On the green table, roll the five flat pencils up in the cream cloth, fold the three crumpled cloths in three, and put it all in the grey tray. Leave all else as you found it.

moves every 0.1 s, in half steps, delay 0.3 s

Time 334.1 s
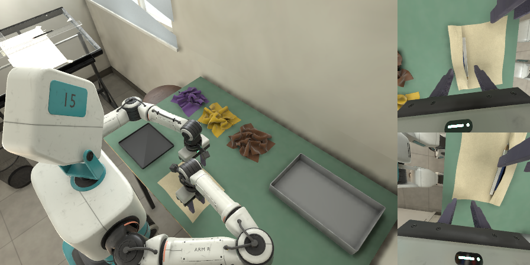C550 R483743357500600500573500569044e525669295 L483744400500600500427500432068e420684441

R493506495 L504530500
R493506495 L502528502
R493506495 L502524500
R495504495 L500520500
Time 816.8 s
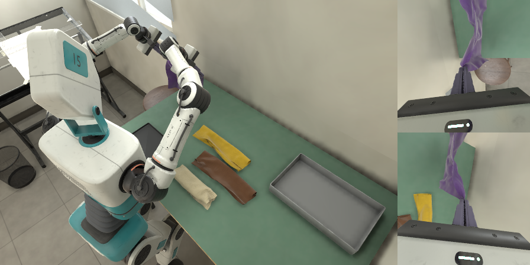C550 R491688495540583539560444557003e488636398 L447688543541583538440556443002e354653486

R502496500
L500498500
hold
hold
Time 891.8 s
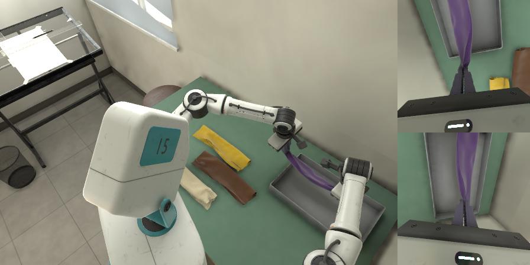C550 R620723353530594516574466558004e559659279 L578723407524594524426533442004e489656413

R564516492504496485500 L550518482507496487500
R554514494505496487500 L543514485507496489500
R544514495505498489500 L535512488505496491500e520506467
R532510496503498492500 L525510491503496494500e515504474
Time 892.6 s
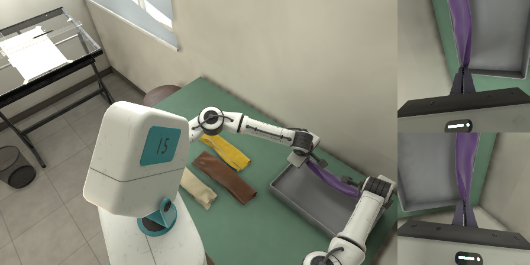C550 R644729350545586524563450559004e560669281 L597729400535587534436549441004e501662398

hold
hold
R500506500 L502506500
R502514502502500498500 L502514502
R504524503 L502524504502500498500
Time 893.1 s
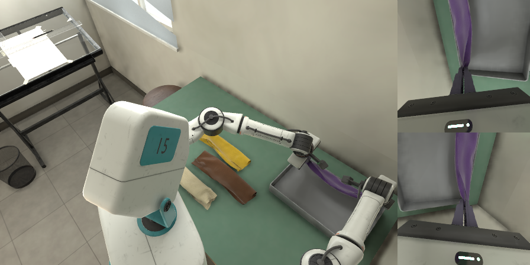C550 R645730350545586524563450559004e560670282 L598729400536586535437550441004e501663397

R504532503502500498500 L505532505
R505538505502500498500 L505538507502500498500
R507540505504500498500 L505540505502500498500
R505538505 L502536504504500498500
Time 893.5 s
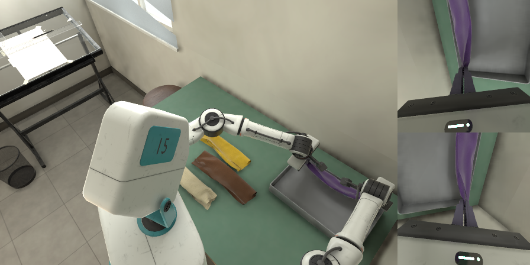C550 R645733351546585525563449559004e560671282 L598733400537586535437551441004e502664397

R504532502502500498500 L502532502
R500526500 L500528500
R500522500 L500524500
R500520498 L498520498
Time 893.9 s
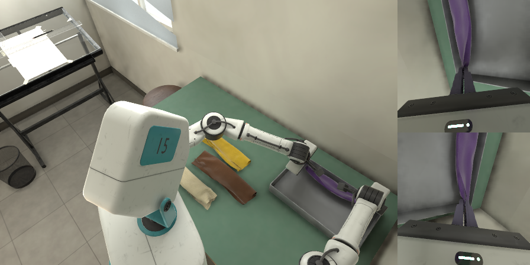C550 R646742351547584526562447558004e560676282 L599742402538585537438553442004e503669398

R498520498 L498518498
R498516496 L498516498
R498516496 L498516496
R496516497 L496514497
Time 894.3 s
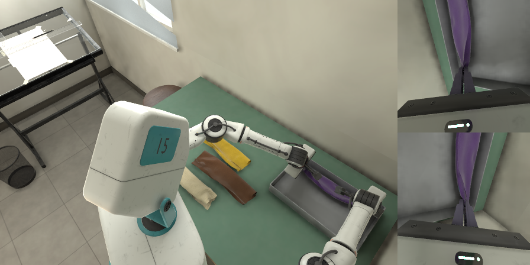C550 R646747351547584526562447558004e561679282 L599747401538585537438553442004e503672397

R496514497 L496514497
R496512497498500500500 L496512497498500500500
R496512497 L496512497e504498498
R496510497498500502500 L495510495498500502500
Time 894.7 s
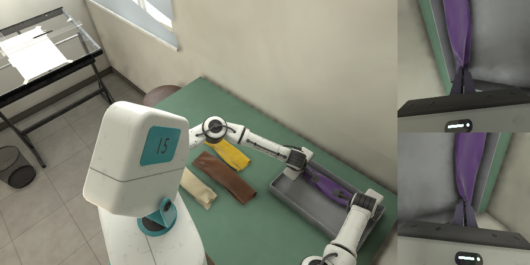C550 R646750350547584527562447558004e561680281 L598750401538585537438553442004e503674397

R495508495 L495508493
R493506495 L493508495
R493506493498500500500 L493506495498500500500
R493504493498500502500 L493504495498500502500
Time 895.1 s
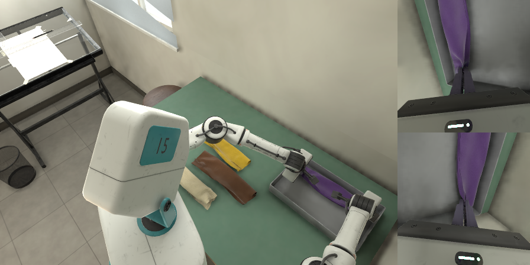C550 R645753350547585525563448558004e561681280 L597753400538585536437552442004e503674397

R493504495 L493504495
R496504497 L495504495
R498502496 L498502496
L498500498498500500500
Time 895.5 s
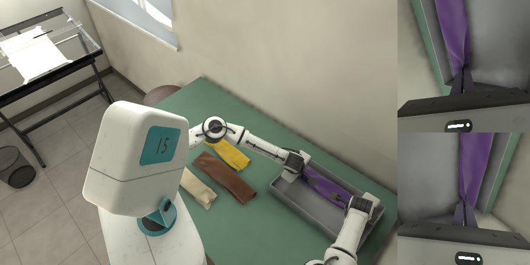C550 R643754348546585525563449559004e562680278 L596754398536586535437550441004e503674398

hold
hold
R498502500
hold
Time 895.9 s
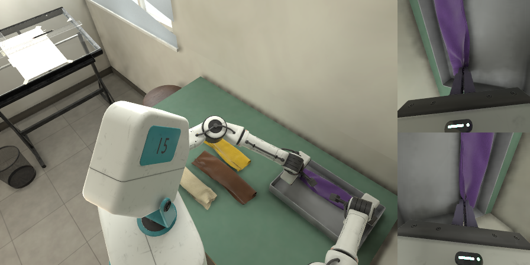C550 R643754348546586525563449559004e562680277 L595755398536587535437550441004e503674398

hold
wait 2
R502498500498500500510 L500498500500500500510
R502496500498500500518 L500496500500500500518
R498496500
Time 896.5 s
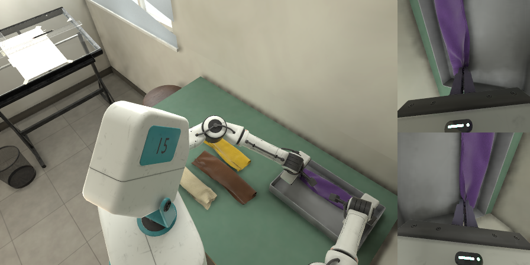C550 R642755348546586525563449559004e562680277 L595754398536587534437550441004e503674398

R500494500500500502522 L502496500500500500522
L502496500498500502500
R498498502498500502500 L500498500
R496500500496500502500 L496500498498500502500
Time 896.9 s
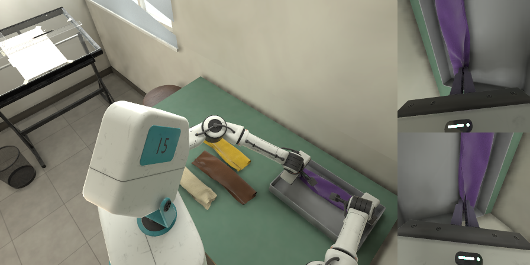C550 R642754348545586524563450559008e562680277 L595754398536587534437550441004e503674398

R496500497497500504500 L494500497497500504500
R493500491497500504500 L493500493495500505500
R489502489495500505500 L491502489495500507500
R488502487493500507500 L488502487495500507500
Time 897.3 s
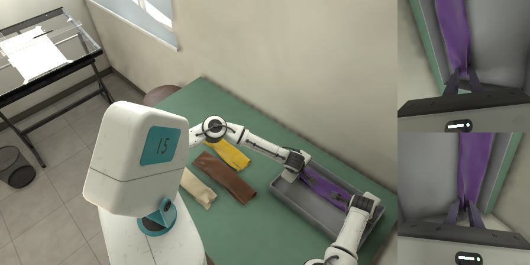C550 R642753348544587523564452560026e562680279 L595753398535588533436548440026e503674398

R489500489493500507500 L488500487495500507500
R489500489495500505500 L487502490495498507500
R488500487495500505500 L486502488495500505500
R488500485495500507500 L488500487495500505500
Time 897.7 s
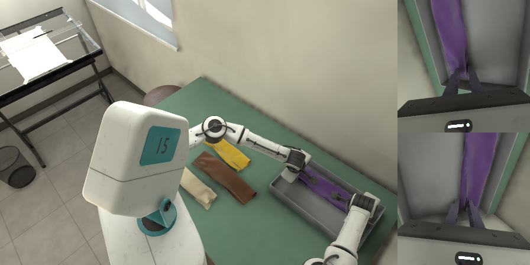C550 R640754345540590519566457562026e561679280 L593754395531590530434543439026e503674398

R486502488495500507500 L489500489495500507500
R489502489495500505500 L489500489495500507500
R489500489495500505500 L489500489495500505500
R489494491497500504500 L489496491495500505500
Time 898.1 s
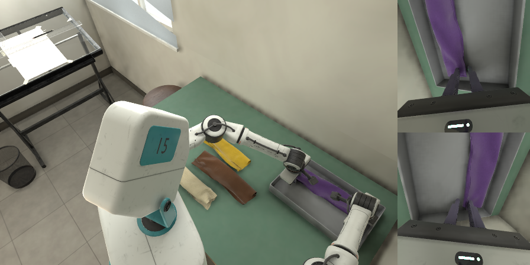C550 R637754343536592515568463563026e562679279 L590754393527593526432537437026e503674399

R491490491497500504500 L491490493497500504500
R493486495497500504500 L493484495496500502500
R494478497 L495478495496500502500
R494462501 L500464496
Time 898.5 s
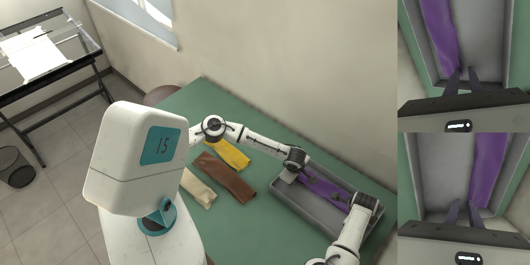C550 R635753340533594512569468565026e562677278 L587754390523595522431532435026e502674399

R494450503 L503450494e501470492
R493440509 L505438493502500500500
R489434511e493458505 L507434493502500498500
R489442511e492464501 L505444493
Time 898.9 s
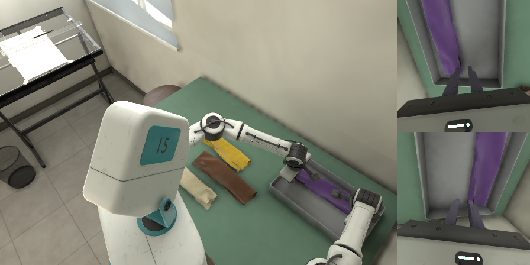C550 R633748340531594511570470565026e562674278 L587748389521596520430529435026e502671399

R493458507502500498500e500478496 L503458496502500500500
R498480502e500486496 L504480498
R500496500500500500500e498494500
Re500502504
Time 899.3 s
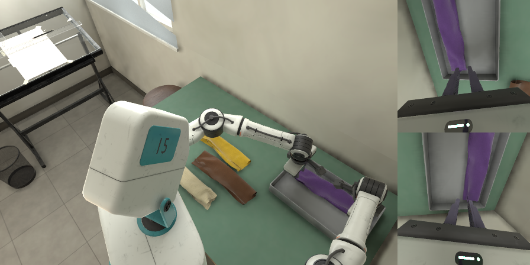C550 R631735342531594511570470565026e561666278 L588735388522595521430530435026e502664398

hold
hold
R511508505504500498493 L500500502498500498500
R522518514507500493500 L500502504496500498500
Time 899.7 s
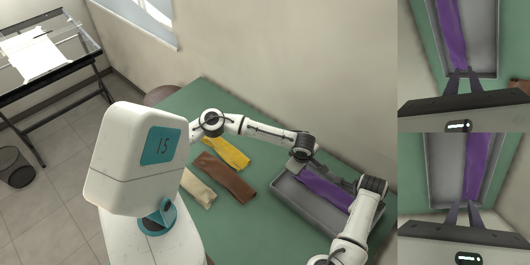C550 R631732342532594511569469565026e561665278 L588732387522595521430531435026e502663396

R535530520511500489500 L503508506494502497500
R545538525512500486493 L503510506492504497500
R545540525514500486493 L503512508487504495500
R541538521512500486494 L505514507485504494500
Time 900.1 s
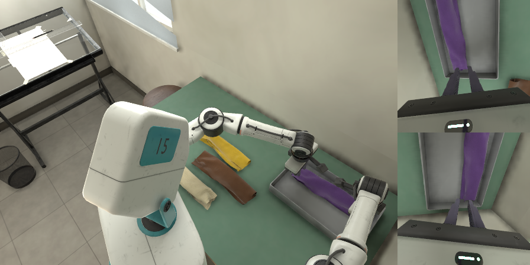C550 R633733343533593513569467564026e561667278 L588732388523595521431531435026e502663397

R532536516511500489496 L503516510485504494500
R524534515509500489497 L505516511485504494500
R521532510507500491497 L505516511483504494500
R519530508507500493500 L503516512483504494500
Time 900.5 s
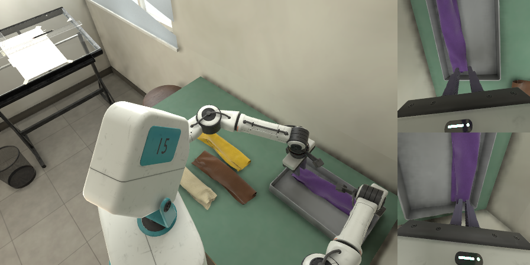C550 R642742348542588521565455561009e561675281 L589734389526596512430528434026e499666403

R513526507505500495500 L505514511485504494500
R507520505 L503516510485502494500
R504512502 L503512508487502495500
R498508498 L503510508489502495500
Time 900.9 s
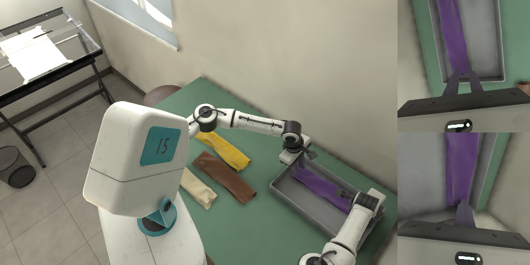C550 R648750351548583527562446557000e560681282 L590738392531595498429522433026e496670409

R493504493498500502500 L502506504494502497500
R493502491497500504500 L500506504496500498500
R491502491495500505500
R489504489495500505500
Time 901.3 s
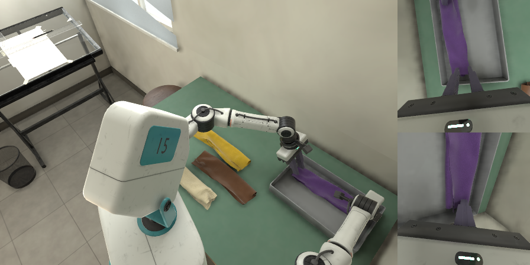C550 R648753351549583528561445557000e560683283 L591741394534593490428519433026e493675413

R489502489495500505500
R486502488493500507500
R486500488493500507500
R488500487495500507500
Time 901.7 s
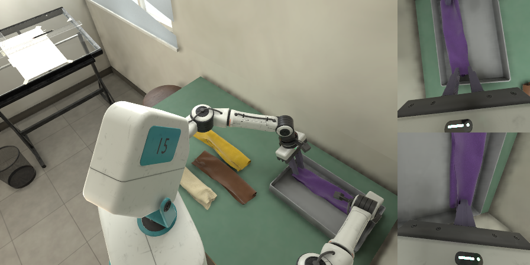C550 R647754349547585525562448558000e560682283 L591742395535593487428518432026e493676414

R489502489497500504500
R491504491498500502500
R493504493
R495504495
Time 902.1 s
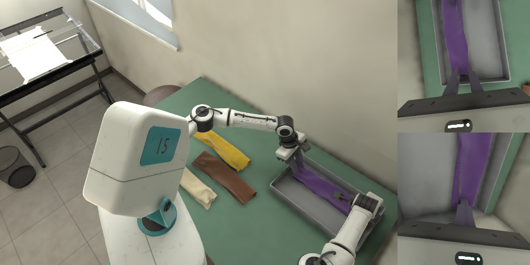C550 R644754346542588521565455561000e560681282 L591742394536593487428518432026e493676414

R496498497
R496490497498500502500
R496482497
R492474501498500502500
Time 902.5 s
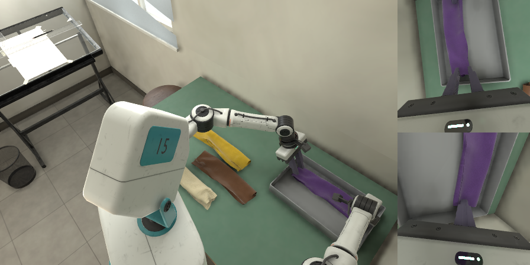C550 R642755345541589520565456561000e561680279 L591742394536593487428518432026e493676414

R486464500497500504500
R478454501495500505500
R472444501493500507500
R468440502493500507500
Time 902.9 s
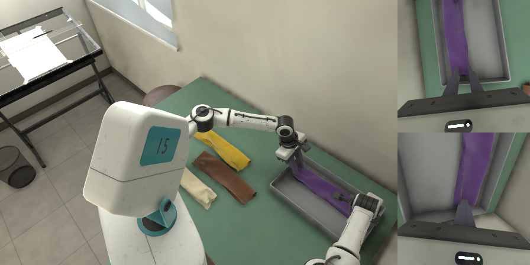C550 R641751344540590519566457562000e562678278 L591742394536593487428518432026e493676414

R470450502495500507500
R480466500497500504500
R490484501
R496494500498500502500
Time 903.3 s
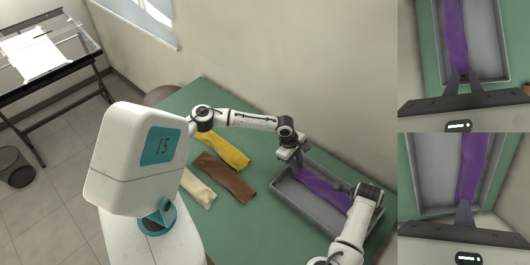C550 R635739345536592515568463564000e561670278 L591742394536593487428518432026e493676414

hold
hold
R496500502 L498496500
R492498503 L496490500500500502500
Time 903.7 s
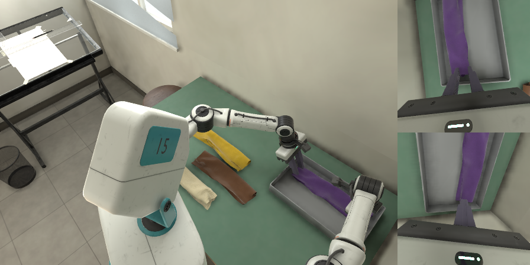C550 R632734345534593513569466564000e561667278 L591742394536593487428518432026e493676414

R487494506498500502500 L494482501500500504500
R481492508498500504507 L490476501502500504500e502476498
R475492511498498504500 L486474502502500504500
R471490511498498504509 L484472504503498506500
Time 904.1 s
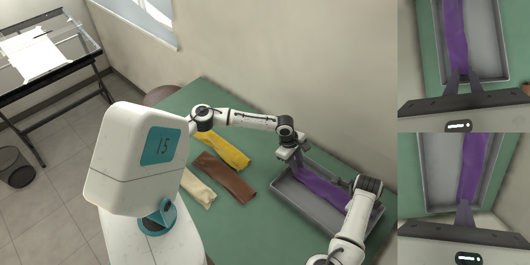C550 R631734345534593513569466564000e561667278 L591741394535593487428518432026e493675414

R467490514497500506500 L480474504503498508500
R466492516497500506510 L480474504503498508503
R464494516499500506500 L478482505503498508500
R460496517499498506503 L474488505505500505500
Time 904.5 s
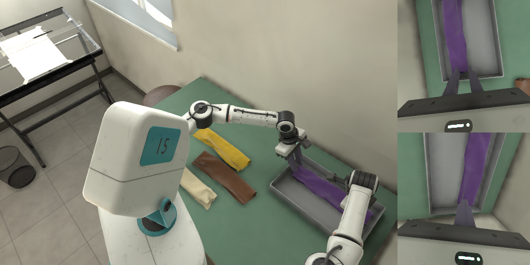C550 R626732347531594512569469565000e560665279 L588735395532594489428516432026e492670414

R458498517497498506500 L467494508503500506500
R452500518497498506504 L459498513503498508500
R446500521497500506500 L448500518503498508500
R438500521497500508504e493486511 L434500522501500508500
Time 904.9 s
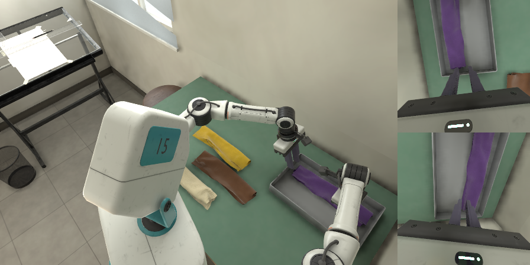C550 R618731351526596511570473566013e559663280 L583731396527596492428515432029e491667415

R430500524497498508500e491482513 L423500527501500510500
R426500525495498509505 L415500530501498510503
R422500523495500509500 L407500531501498510500e437486542
R418500524497500508504 L403500534501500510504
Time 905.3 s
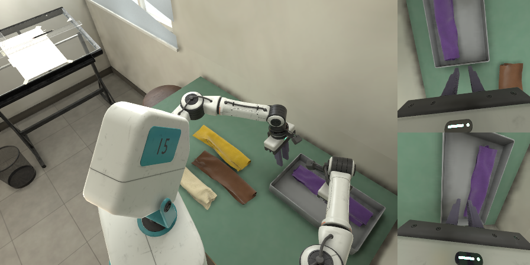C550 R606731355521597509571479567021e558661282 L571731400522597494428512432029e483665422

R420500524497498508500 L401500532501500510500
R422500523497498508503 L401502532501500510500
R424500521497500508500 L405500529501500510500
R426500519497500506500 L409500527501500508500
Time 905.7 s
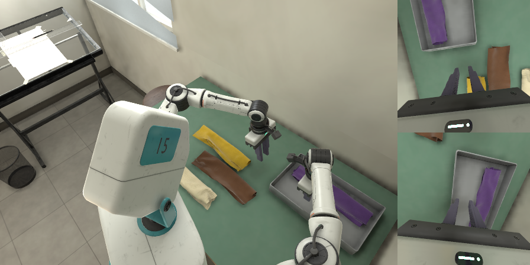C550 R588731361515599506572485568030e556658285 L551730407516599496428509431033e469663432

R431500516497500506500 L416500522501500508500e435498516
R437500512497500506500 L424500519501500508500
R442502507499500506500 L431504514501500506500
R444506507498498504503 L435508510501500506503
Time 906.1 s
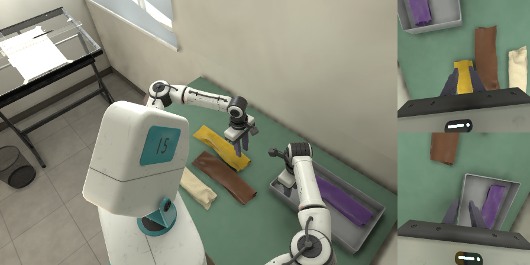C550 R572731366510599503572490569033e554656289 L530731413511599497428506431033e451664439

R444512505498498504500 L432510508501500506500
R442516505498500504500 L432516508501500506500
R442520503498500504500 L432520506503500506500
R442524503498500504500 L432524504
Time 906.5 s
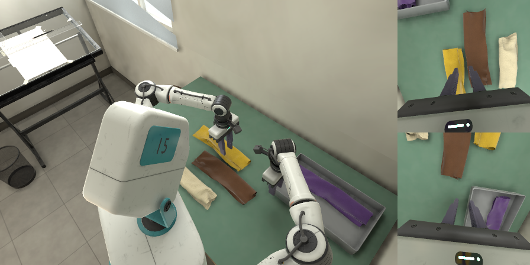C550 R558731368506600502572494569033e552655292 L514731416507600498428503431033e438665441

R444526501500500504500 L436526502500500504500
R446526500500500504500 L438526501
R452526500498500504500 L444524503500500504500
R458524499498500504500 L450524502500500504500
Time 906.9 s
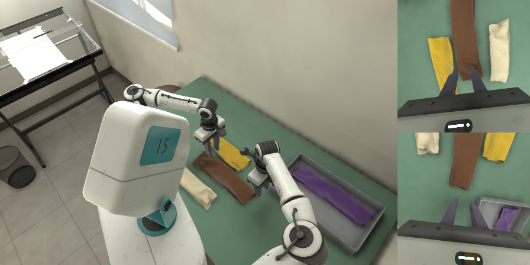C550 R545736368504600501572497569036e551656294 L499736418504600499428502431036e425670441

R466520498 L458522501500500504500
R470518500500500502500 L466518500
R478514501 L476512501500500502500
R488508499 L484508500
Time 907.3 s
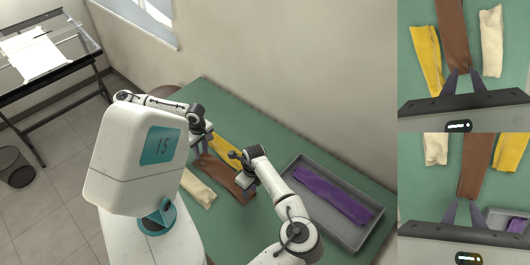C550 R534741368501600500572499569036e550658297 L486741418502600499428501431036e413675440

R496504498
hold
R500500500
L500500500
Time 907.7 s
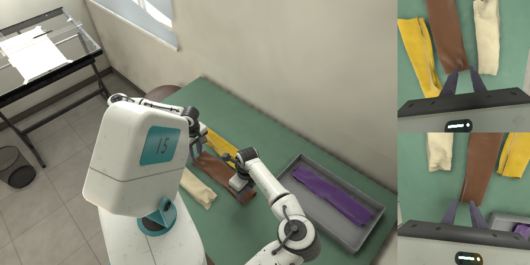C550 R530744368500600500572499569036e550658298 L481744418501600500428500431036e408677438

R500500500 L500502500
R498508502 L500508500502500500500
R498516502502500500500 L502516498502500500503
R498526504504500498500e497502506 L503526496504500498500
R498534504503500496500 L503534496503500496500
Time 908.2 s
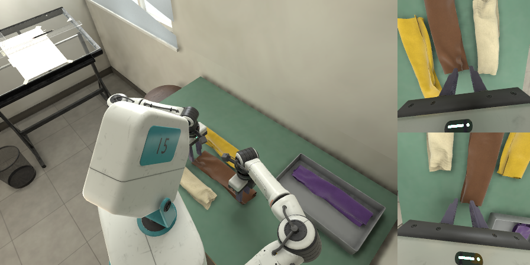C550 R529744368500600500572500569036e550659298 L480744418500600500428500431036e408677438

R497532504 L502534498
R496530502502500498500 L502530498502500498500
R498524502 L502522498
R498518500 L500518500
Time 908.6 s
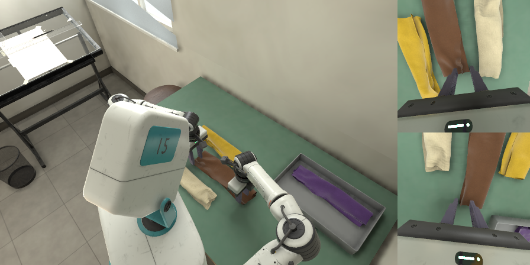C550 R529750369502600502572497569036e549660299 L481750418502600502428503431039e408678438

R500514500 L500516500
R500514500 L500514500
R500510500 L500508500
R500506500 L500504500
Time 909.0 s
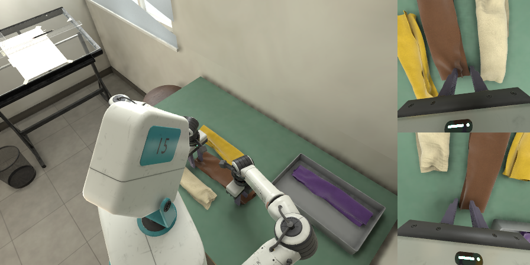C550 R528755369503600503572496569036e549662301 L481755417503600503428504431039e408678438

hold
L500502500
hold
hold
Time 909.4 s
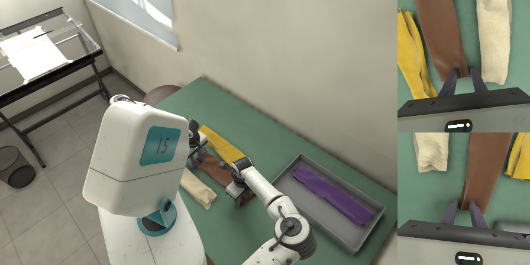C550 R528757369503600503572496569036e549663301 L481757417503600503428504431039e408679438

R500502500500500500495 L500502500500500500496
hold
R502502502 L502502502
hold
R500502500 L500502500
hold
R500502500500500500497
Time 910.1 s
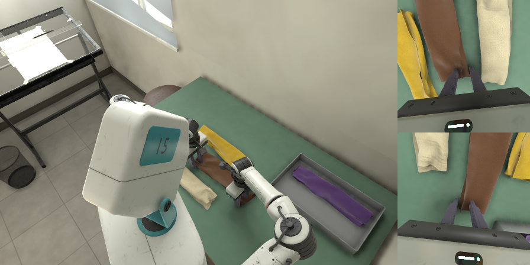C550 R528758370503600503572496569036e549663301 L481758417503600503428504431035e409679438

hold
R500502498500500502497 L500502500500500500496
R500502500
L502502502
